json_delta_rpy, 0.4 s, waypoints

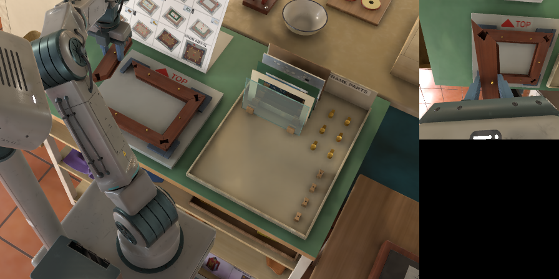R 442 362 212, 0 0 -100, 13 -99 0, 35. Base. Camera -280 -302 1319, 47 23 -85, 49 -87 4

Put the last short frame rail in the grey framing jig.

{"arm": {"position": {"x": 8.2, "y": 23.3, "z": -79.0}, "rotation": {"roll": -0.2, "pitch": 0.0, "yaw": -8.3}, "grip": 0.24}}
